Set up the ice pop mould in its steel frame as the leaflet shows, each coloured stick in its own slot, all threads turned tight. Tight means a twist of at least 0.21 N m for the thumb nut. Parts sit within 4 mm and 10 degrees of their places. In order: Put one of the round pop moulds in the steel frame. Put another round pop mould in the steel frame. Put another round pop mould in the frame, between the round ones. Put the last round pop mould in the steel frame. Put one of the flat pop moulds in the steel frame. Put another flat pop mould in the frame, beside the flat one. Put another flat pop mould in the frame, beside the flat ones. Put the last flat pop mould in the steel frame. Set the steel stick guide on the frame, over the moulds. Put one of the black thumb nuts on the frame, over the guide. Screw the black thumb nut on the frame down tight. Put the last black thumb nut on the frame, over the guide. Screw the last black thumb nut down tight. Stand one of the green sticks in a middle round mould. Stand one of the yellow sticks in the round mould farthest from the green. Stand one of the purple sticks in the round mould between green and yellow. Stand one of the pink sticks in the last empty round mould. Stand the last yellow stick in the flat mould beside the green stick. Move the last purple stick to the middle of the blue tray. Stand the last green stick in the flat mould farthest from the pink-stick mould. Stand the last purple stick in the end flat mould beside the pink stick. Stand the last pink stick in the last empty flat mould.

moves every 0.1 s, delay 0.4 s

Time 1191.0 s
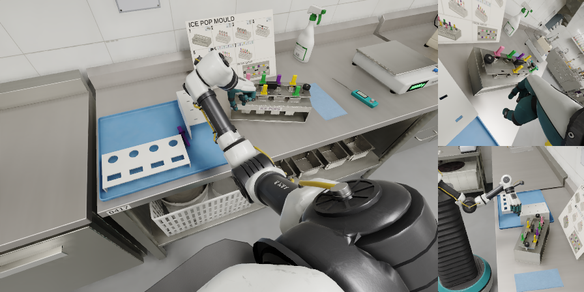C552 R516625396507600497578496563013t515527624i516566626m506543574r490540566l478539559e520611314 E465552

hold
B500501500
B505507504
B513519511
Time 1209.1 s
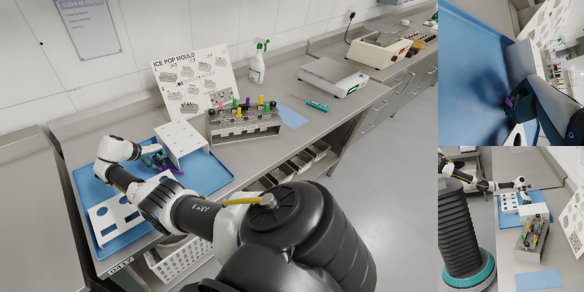C544 R442659386542590486532500595004t515534623i516561625m507545563r490542556l478541551e469605311 E442544

Rt500500499i500499500
Rt500498500i500502500
Rt500496500i500505500
Rt500496500i500505500
hold
Ri500505501
Rt501497501
R499498498i500506502
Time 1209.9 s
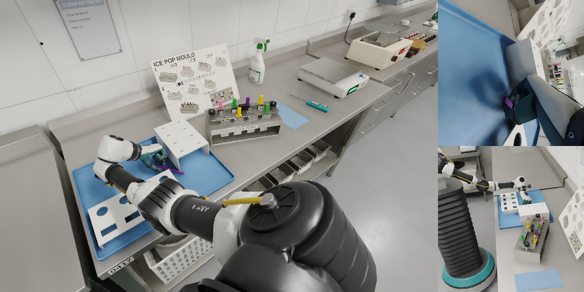C544 R442660386542590486532500595007t515531623i516562624m507545563r490542556l478541551e469605311 E442544

R496491500i500507502
R493483501
R491477501t500499500i499500500m500499504r500498502l500499502
R492478500501500502500t500498500m500500506r500498506l500499503
R497482499502500505500i500499500m500500506l500499503
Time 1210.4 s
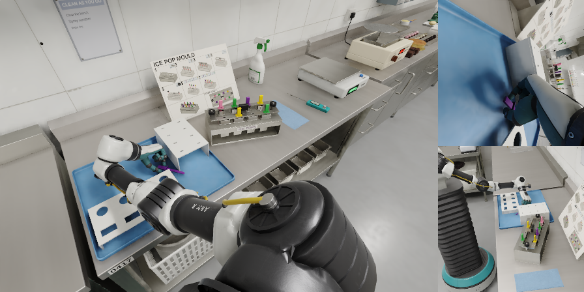C544 R441659386542590486532500595014t515528624i516568625m507545563r490542556l478541551e468604311 E442544

R501489499502500506500m500500502l501497503
R502494499t500499501m500500502r500500502l501498503
Rm500500502r500500502l501499503
Rr500500502
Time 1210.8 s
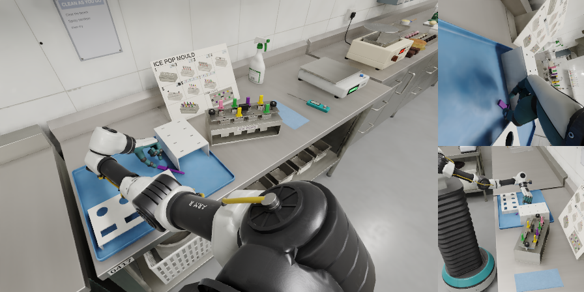C544 R438651386539591487532500595015t515526624i515569625m507544568r490540561l478540554e468603311 E442544

Rm499500502r500500502
Rm499500502r500500502l500500501
Rm500500502r500500502l500500501
Rm500500502
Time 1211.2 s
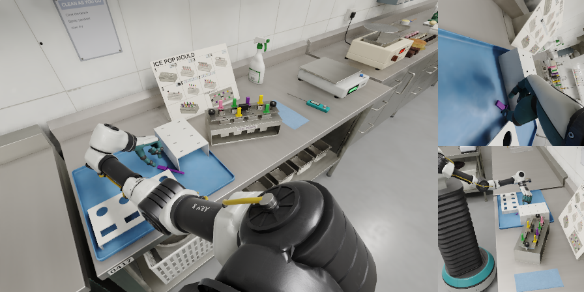C544 R438650386536593488532500595016t515525625i515569626m507544571r490540564l479538558e469605310 E442544

Rm500500502l500501501
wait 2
R507505498501499503500
R513512497502499505500
R514517496
R510517497
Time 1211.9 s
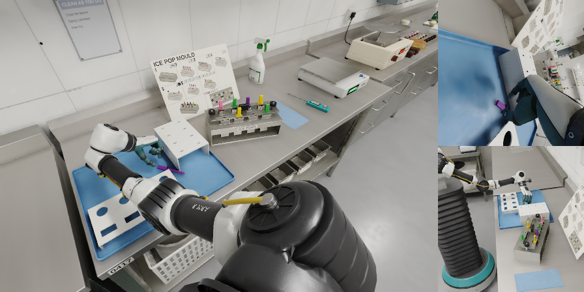C544 R438650386536592488532500595016t515525625i515569626m506544574r490540566l479539559e469605310 E442544

R506515497500499500500
R503511497
R502505498
hold
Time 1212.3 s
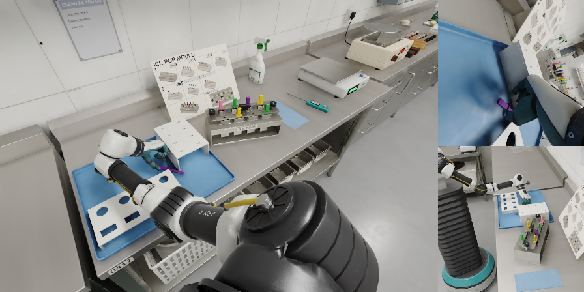C544 R443657386532594490531500595016t515525625i515569626m506544574r490540566l479539559e475611308 E442544

Rt501506500i500495500
hold
Ri500494500
R501503497t501506500i501493500
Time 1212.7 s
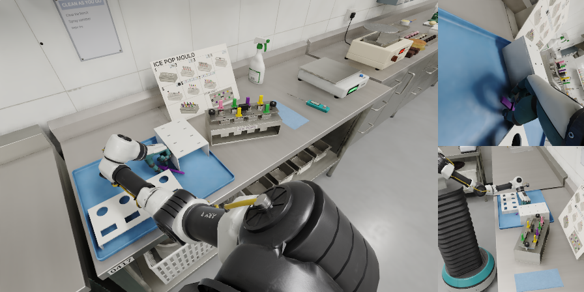C544 R443659386532594490530500595016t515525625i515569626m506544574r490540566l479539559e476612309 E442544

Rt501506500i501493500
R501503496t501506499i501492499
Rt500506500i501490499
Rt500502499i501494498
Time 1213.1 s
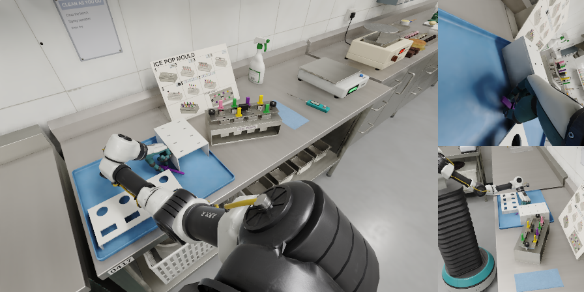C544 R443659386532594490530499595009t514530625i515565626m506544574r490540566l479539559e476612309 E442544

Rt501506498i502490497m500500499r500500499l500500499
Rt501510496i502486495m500500497r500500497l500500497
Rt501513496i502485495l501500497
Rm500500497r500500497
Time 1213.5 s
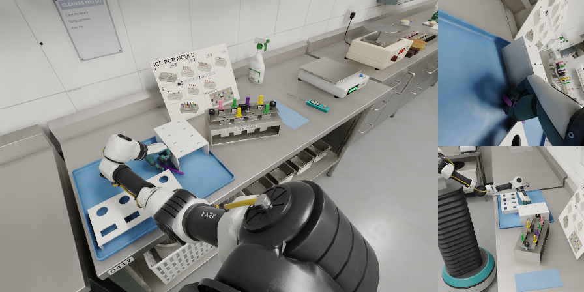C544 R444659386532594491530499595004t515534625i515562627m506544574r490540566l479539559e476612308 E442544

Rm500500497r500500497l501501498
Rm500500497l500500498
Rm500500497r500500497l500500498
Rm500500497r500500497l500500498
hold
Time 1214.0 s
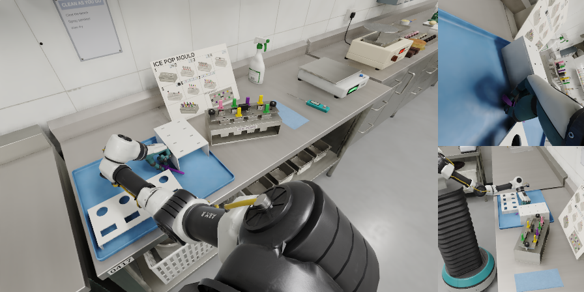C544 R444659386532594491530499595003t515535624i515561626m506544570r490540562l479540556e476612308 E442544

R500500496t502512496m500500497r500501497l500501498
R500495496
R500490497m500500497l500501498
R500484498t501510497i502488496r499501499l500501499
R501485499t501506498i502492498r499502499
R501491499t501505498i501493498m500500501r500501501l500500501
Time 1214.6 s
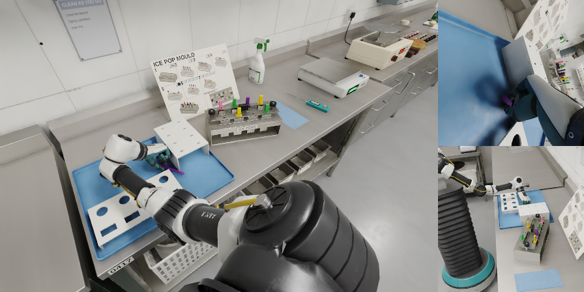C544 R444659386532594490530500595003t515535624i515561626m506544566r490541558l479540552e476612308 E442544

Rt501506498m500500502
Rr500500502l501499502
Rm500500502
hold
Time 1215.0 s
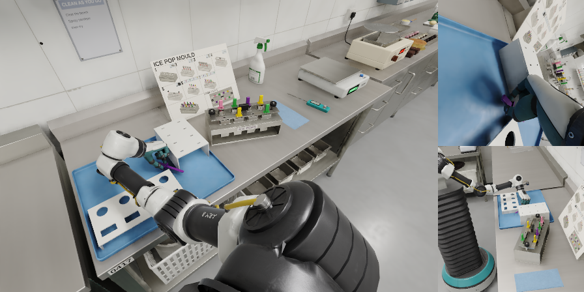C544 R444655385532594490530500595004t515534624i516561626m506544563r490542556l478542551e477612308 E442544

hold
R499489496t501506499i501494499m500500501r500500501l500500501
R498480494
R498472493m500500501
R499468494r500499501
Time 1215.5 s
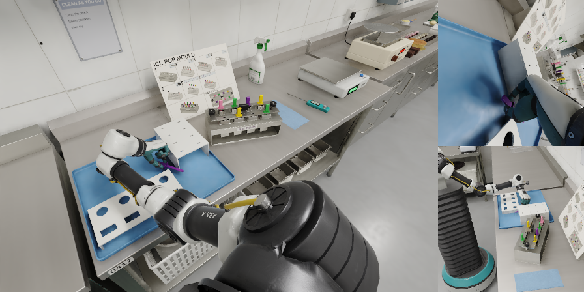C544 R444654385532594490530500595004t515534624i515561626m507544566r490542559l479541553e477612308 E442544

R501463497500501501500
R504461502501502501500
R514467516504505503500
R524476530507509506500
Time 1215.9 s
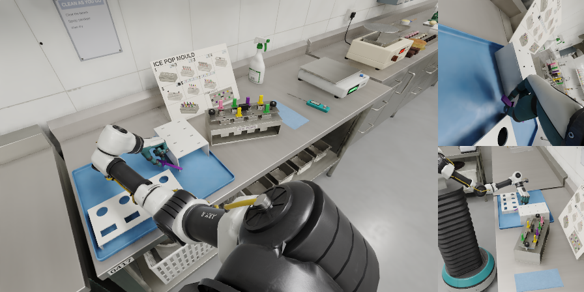C544 R443646384532594490530500595004t515534625i516561626m507544567r490542560l478541554e476612308 E442544

R532482540510513508500
R534485542511514509500
R535485542511514509500
R535484541511513509500
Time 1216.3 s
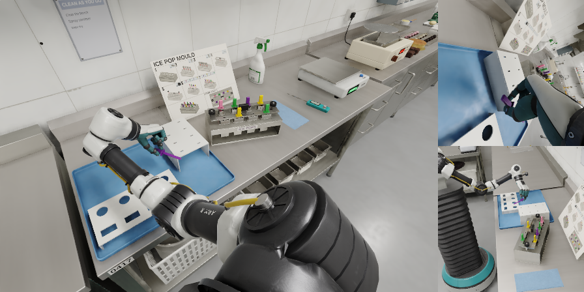C544 R447633388528596492535497594004t515534625i516561626m507544567r490541560l478541554e479609314 E442544

R536481538511513509500
R538478536512513509500
R539477535512513510500
R539477534511513510500
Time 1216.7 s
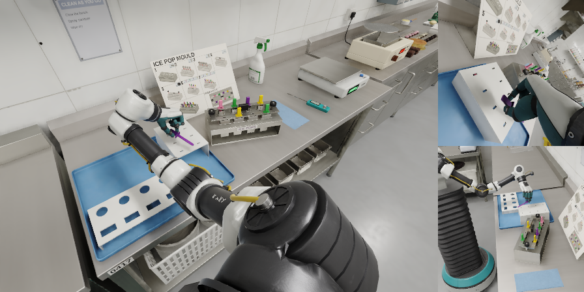C544 R460627406515599502554490584004t515534625i516561626m507544567r490541560l478541554e488606324 E442544

R539475532511513509500
R539473530512512509500
R540471527512512510500
R542470525511512510500
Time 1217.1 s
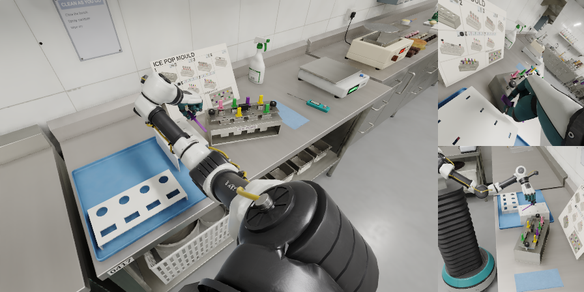C544 R476619423503599517570486570004t515534625i516561626m507544567r490541560l478541554e499600333 E442544

R541469523511512510500
R542469523512512510500
R542474525512512510500
R542484527512512510500
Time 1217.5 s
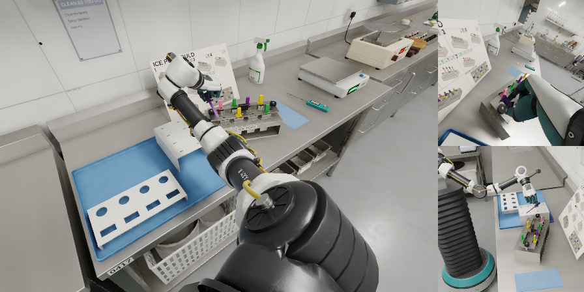C544 R492608437494594533583487553004t515534625i516561626m507544567r490541560l478541554e510594340 E442544

R537504528511512509500
R533520528510511508500
R524525521508509506500
R517519513506506504500
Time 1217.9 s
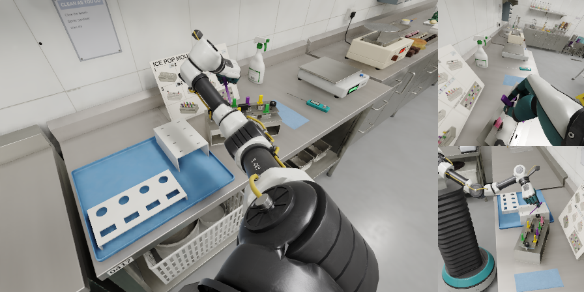C544 R509597448487586550593493536004t515534625i516561626m507544567r490541560l478541554e518587344 E442544

R507509504503503502500t502507498i501493498
R502502499t501506498i500494498
R500499496
Ri501494498
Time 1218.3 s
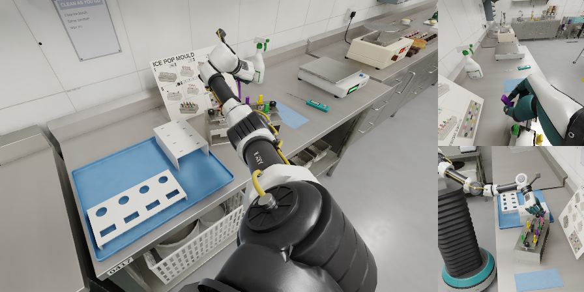C544 R522605460487577562598499522004t515534625i516561626m507544567r490541560l478541554e516583345 E442544

hold
hold
hold
hold
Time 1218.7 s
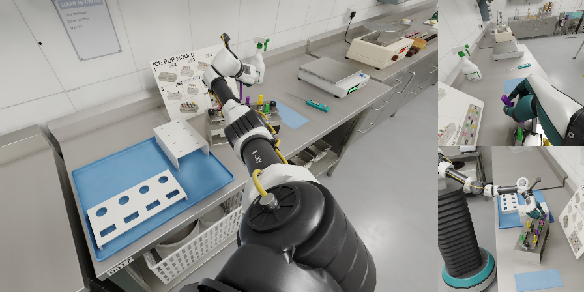C544 R523606461487576563598500520004t516534624i515561626m507544567r490541560l478541554e516583345 E442544

hold
hold
R499497496
hold
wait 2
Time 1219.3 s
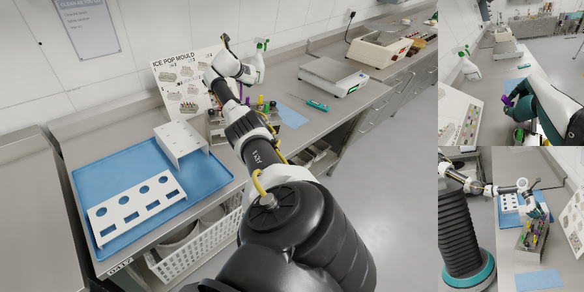C544 R523606461487576563598500520004t516534624i516561626m507544567r490541560l478541554e516583345 E442544

R503502489
R505506481
R506502476495500499500
R506496475489500498500
R505492474484500497500
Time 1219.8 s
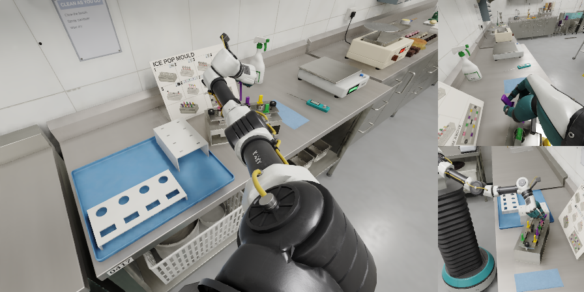C544 R522606460487576563598500520004t516534624i516561626m507544567r490541560l478541554e518585344 E442544

R504493474482500496500
R504495476482500496500
R505498480482500496500t501507498i501493498r500501499
R504497489485500497500t501506499i501494499
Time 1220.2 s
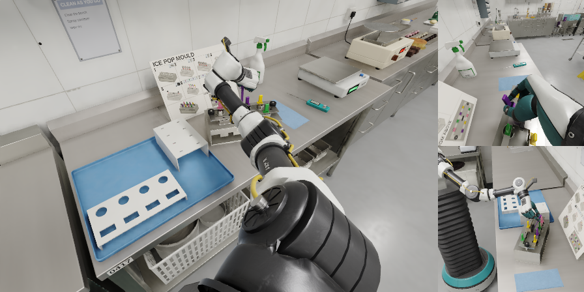C544 R524608451489582556598500520004t516534624i516561626m507544567r490541560l478541554e527588343 E442544

R500494497489500498500t501507498i501494498
R496484504494500499500t500506499
R491476505497500499500
R478478491498500499500i500494499r500500501
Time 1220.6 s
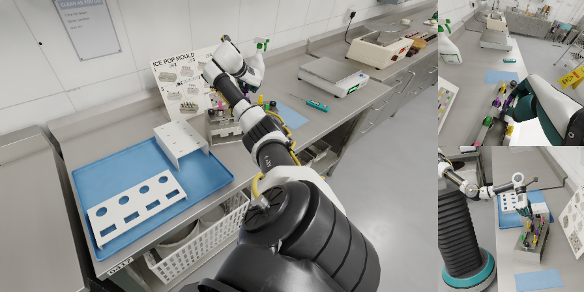C544 R527607442493594533598500520004t516534624i516560626m507544567r490542560l478541554e523584345 E442544

R463488474498500499500i500495499
R456500466498500499500
R459507467497500499500
R472516477
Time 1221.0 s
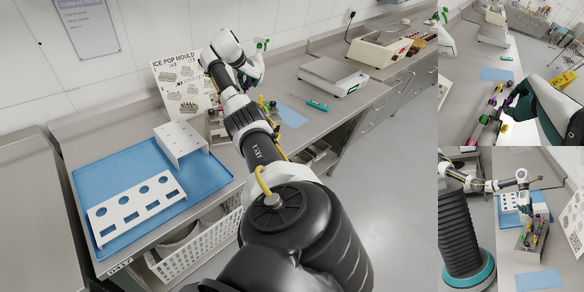C544 R524601443494597524598500520004t516533625i516560626m507544567r490542560l478541554e512577347 E442544

R487520488
R497515496
hold
hold
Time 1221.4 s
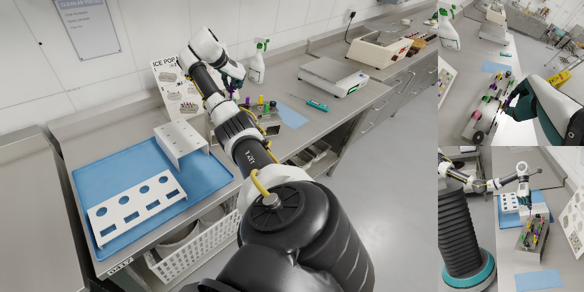C544 R507602431496598521598500521004t516534625i515561626m507544567r490542560l478541554e508586344 E442544

hold
hold
hold
hold
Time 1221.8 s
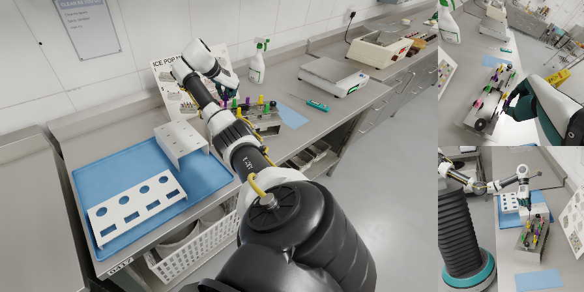C544 R505607430496598521598500520004t516534625i515561626m507544567r490542560l478541554e508588343 E442544

R501498498
hold
R500499498501500500500
R499500497504499499500
R498500497506499498500
R497500497506499498500
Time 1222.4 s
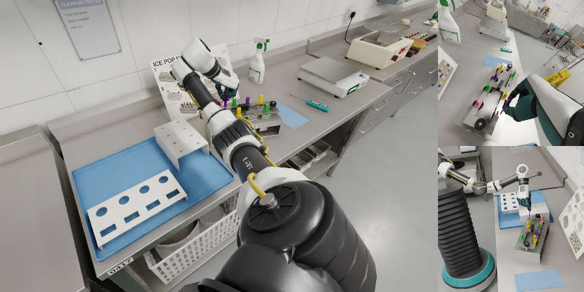C544 R505607430496598521598500520004t516534625i515561626m507544567r490542560l478541554e508588343 E442544

R497500497505499499500
R499500497
Rt499506498m500499501
hold
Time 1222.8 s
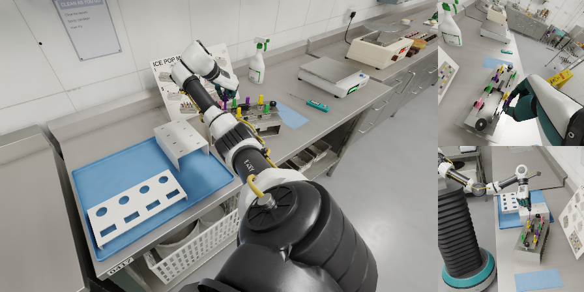C544 R505608430498596526598497521004t516534625i515561626m507544567r490542560l478541554e510591341 E442544

hold
hold
hold
hold
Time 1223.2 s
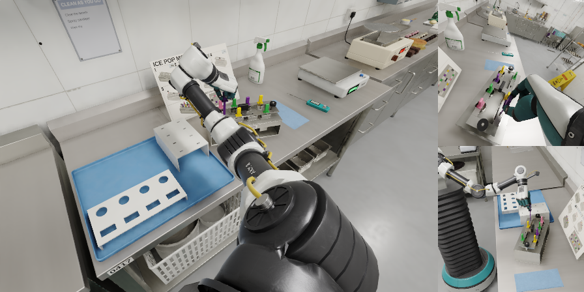C544 R504609430498596529597495522004t515534625i515561626m507544568r490542560l478541554e512593341 E442544

hold
hold
R501498500
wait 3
R500498499501501500500
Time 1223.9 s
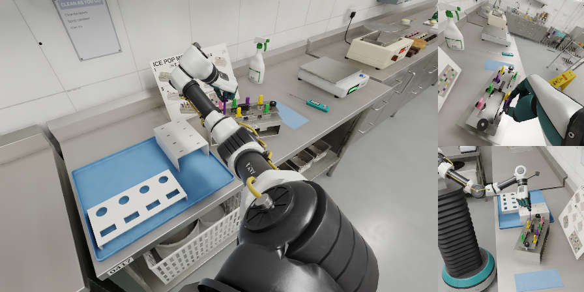C544 R504609430498596529597495522003t515534624i515561626m507543568r490542560l478541554e511592341 E442544

R499498499502502500500
hold
hold
R500501498500501500500
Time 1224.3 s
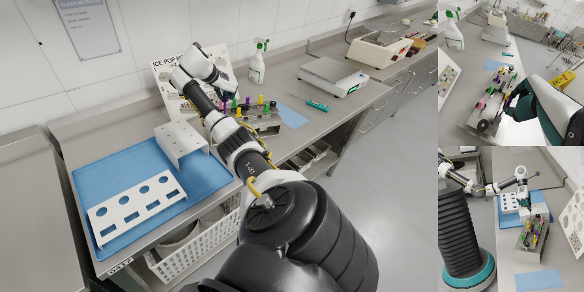C544 R504609430498596530598495521003t515534624i515561626m507543568r490542560l478541554e511592341 E442544

R500504498
R500506499t502506498
R500505499
R500504498
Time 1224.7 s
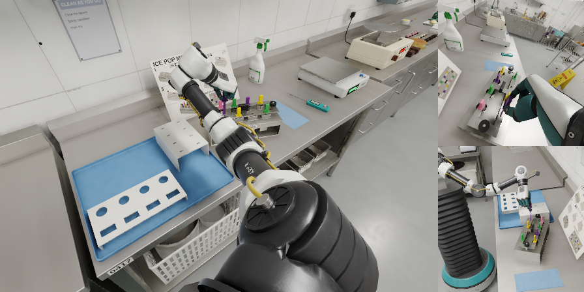C544 R504609431499595531598495520003t515534624i515561626m507543568r490542560l478541554e510592341 E442544

hold
Rt499505499
hold
hold
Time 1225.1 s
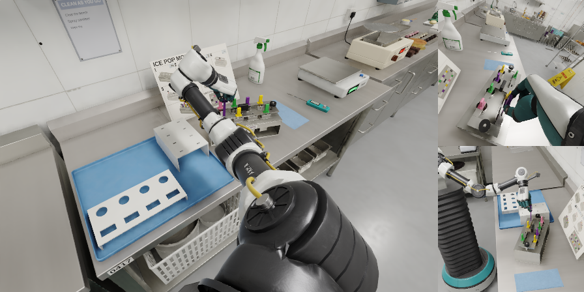C544 R504611431499595531598495519003t517535624i515561626m507543568r490542560l478541554e510593341 E442544

hold
Rt499506498i501493498m500501499
Rr500500499
hold
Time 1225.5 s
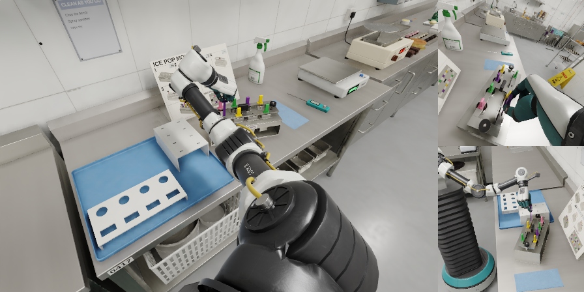C544 R504611431499595531598495519003t516535624i515561626m507543568r490542560l478541554e510593341 E442544

Ri501493498m500500499l500500499
hold
R500497498
R500494498
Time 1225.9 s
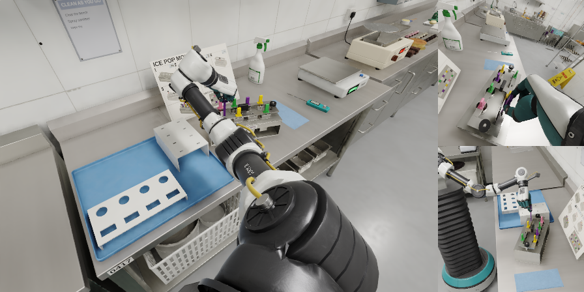C544 R504611431499595531598495519003t516535624i515561626m507544567r490542560l478541554e510593341 E442544

R501492497
R501492496t500505499i501494499l501500501
R501494496m500500501
Rr500500501
Rt500506498
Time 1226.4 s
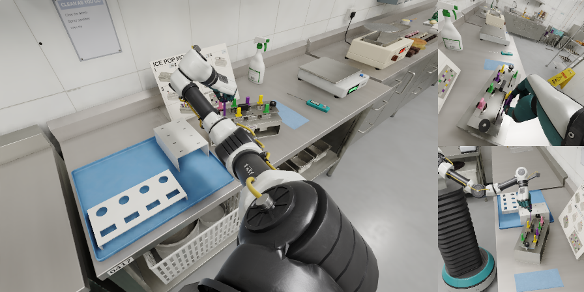C544 R504610431499595531598495519004t515534624i515561626m507544567r490542559l478541553e510593341 E442544

hold
hold
hold
hold
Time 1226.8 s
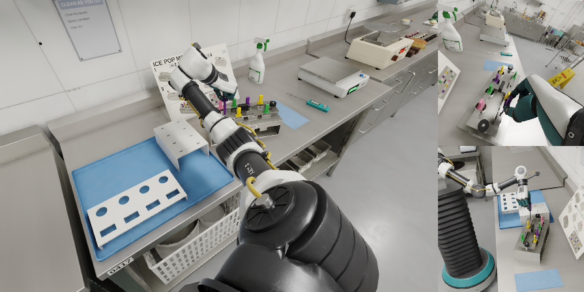C544 R504609430499595531598495519004t515534624i516561626m507544567r490542560l479541554e511593341 E442544

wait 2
R500500499
R499501500
R499501500
hold
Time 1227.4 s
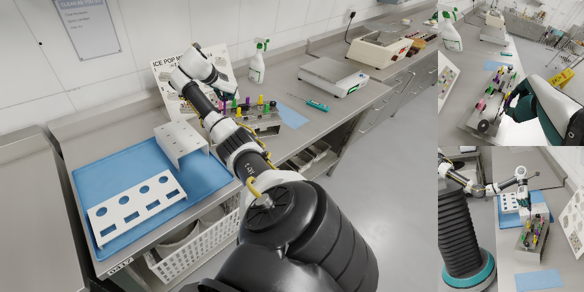C544 R504609430499595531598495519004t515534624i516561627m507544568r490542560l479541554e511593341 E442544

hold
hold
hold
hold
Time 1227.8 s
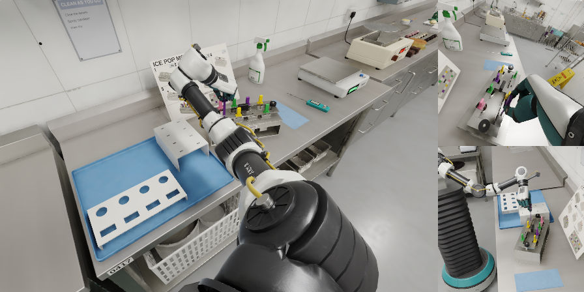C544 R504610431499595531598495519004t515534624i516561627m507544568r490542560l479541554e510593341 E442544

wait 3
R501500498
R501502498
R501503498
R500503498
R500503498
R500503498
hold
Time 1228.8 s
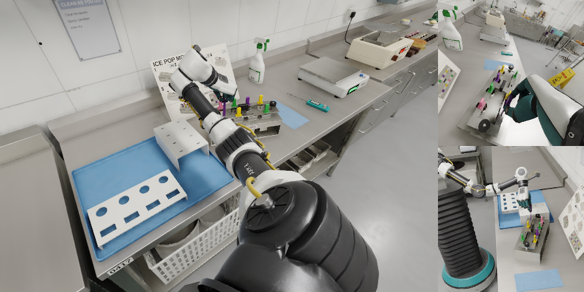C544 R504611431499595531598495519004t515534624i516561627m507544568r490542560l479541554e510593340 E442544

hold
R501498498t501505499i501494498
hold
hold
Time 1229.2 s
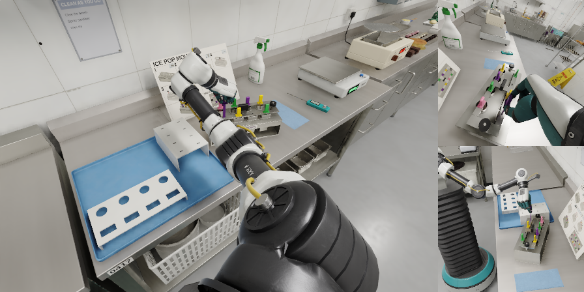C544 R504613431499595531598495519004t515534624i516561627m507544568r490542560l479541554e511594340 E442544

hold
hold
R500506497
R500515497501501499500
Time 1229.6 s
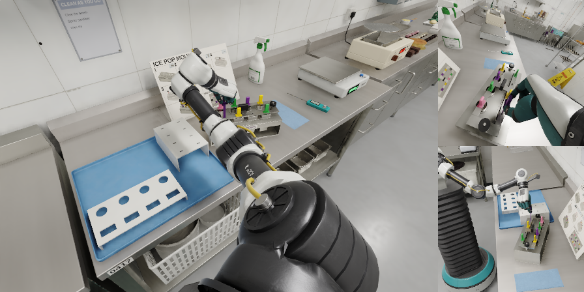C544 R504613431499595531598495519004t515534624i516561626m507544568r490542560l479541554e511594340 E442544

R500521496502502499500
R500522496502502500500
R500521496502502500500
R500519497
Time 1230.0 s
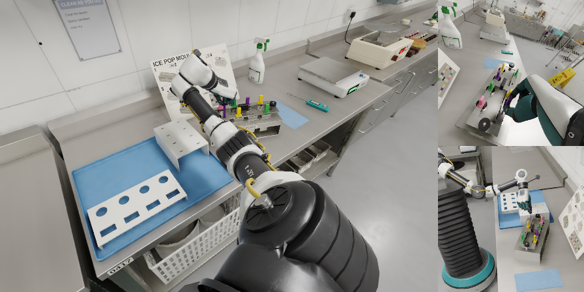C544 R504617430499595531598495519004t516534624i516561626m507544568r490542560l479541554e511595339 E442544

R500514497501501500500
R500509497501501500500t500505499i500496499
R500504498t500502500i500499500
Rt500499500i500501500
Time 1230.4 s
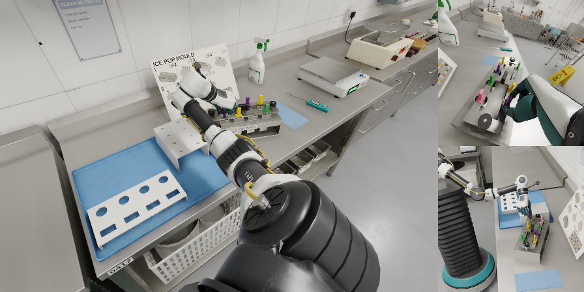C544 R504626430501594533599494516004t515533624i516561626m507544568r490542560l479541554e511599337 E442544

Rt500497500i500503500
Rt500495500i500505500
Rt500495500i499505499m500500502r500500502l500500502
Rt500498500i500502499m500499504l500498503
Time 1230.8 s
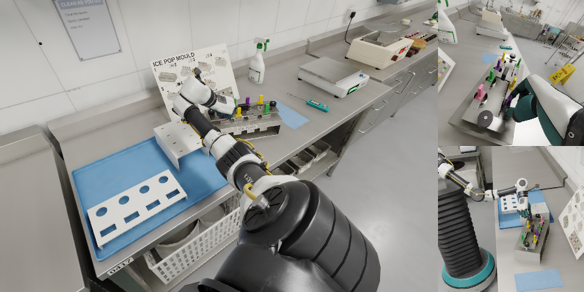C544 R504629429501594534599494515005t515533625i515562626m507544568r490542560l479541554e511600336 E442544

Rm500499505
Rr500500502l500499503
Rm499500502
Rm499500502r499500502
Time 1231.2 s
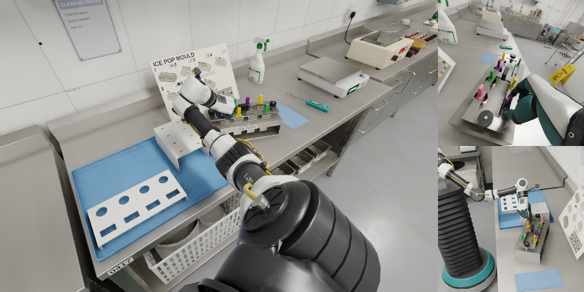C544 R504629429501594534599494515012t515528625i515566625m507544570r490542562l479540556e511600336 E442544

hold
Rr500499501
R500496497
R500489495r500499501
R499480492
R495475489500497499500
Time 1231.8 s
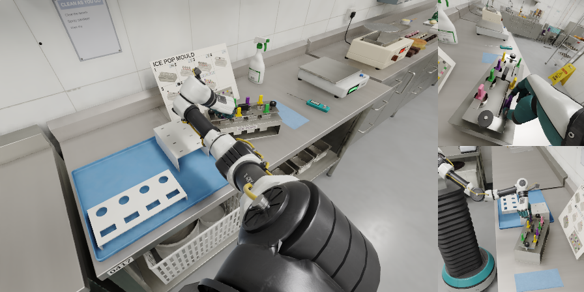C544 R504629430501594534599494515011t515528625i516566625m506543574r490542565l478539559e511600336 E442544

R489474486500493498500
R476479484500485497500
R463483483500478496500
R456487483500474495500
